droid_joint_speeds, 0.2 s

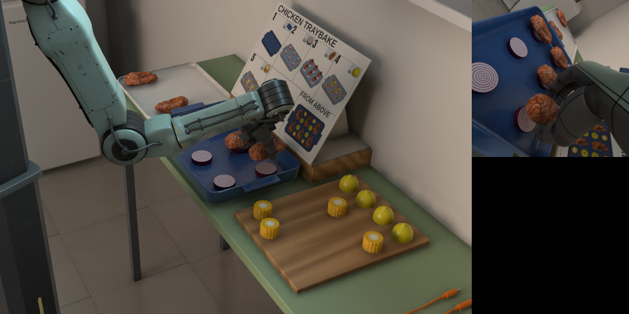R joints 42 14 96 43 -103 -105, 526 -217 933, 32 -12 -94, 35 94 0, 49, tips 20 22 149, 31 91 150, 8 89 150, -13 51 67. Torso joints 745. Base. Camera -662 -1079 1900, 64 52 -56, 64 -77 2

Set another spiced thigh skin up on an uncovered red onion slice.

[0.00, -0.05, -0.18, -0.03, 0.17, -0.16, 0.70, 0.000, 0.000, 0.000, 0.000, 0.000, 0.000, 0.000, 0.000, 0.000, 0.000, 0.000, 0.000, 0.000, 0.000, 0.000, 0.00]
